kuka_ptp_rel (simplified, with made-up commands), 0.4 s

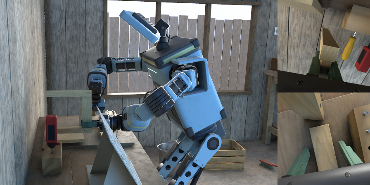R joints 112 29 -105 105 -102 95 -12, 459 -178 837, 0 -35 -94, -100 1 0, 69. L joints 106 54 -123 124 -39 -77 -60, 551 232 934, 100 -9 1, 9 100 0, 15. Torso joints 413. Base. Camera 658 1752 1405, -23 -95 -21, -97 23 2

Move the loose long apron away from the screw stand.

R: PTP_REL {A1 -0.21, A2 0.31, A3 0.16, A4 -0.05, A5 0.15, A6 -0.44, A7 -0.37}
R: GRIP(33.2)
L: GRIP(0.3)
